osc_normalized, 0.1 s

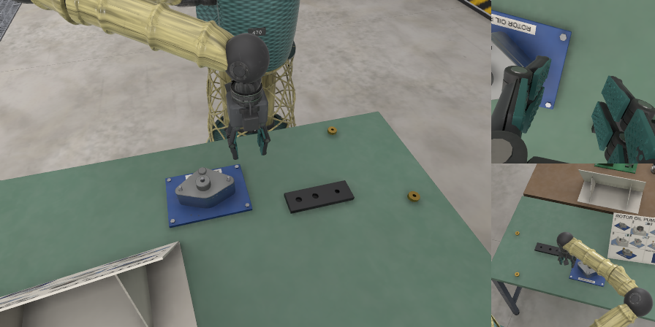R 684 -86 131, 1 0 -100, -8 100 0, 56. Camera 1170 -133 664, -63 5 -78, 11 99 -2

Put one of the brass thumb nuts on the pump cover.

[-0.054, 0.127, -0.005, 0.012, -0.002, -0.021, -0.11]
